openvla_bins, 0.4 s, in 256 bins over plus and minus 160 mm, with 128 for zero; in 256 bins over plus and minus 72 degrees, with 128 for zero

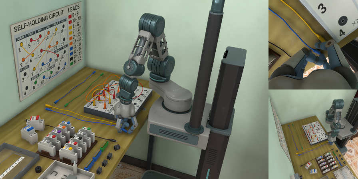R -64 194 1515, -14 86 49, 92 30 -26, 0, tips 0 28 121, 20 0 158, 0 45 158, -20 0 157. Base. Camera 870, 6 -88 -47

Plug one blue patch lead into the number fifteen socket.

128 126 127 128 128 128 0 128 128 128 128 128 128 128 128 126 128 128 128 128 128 128
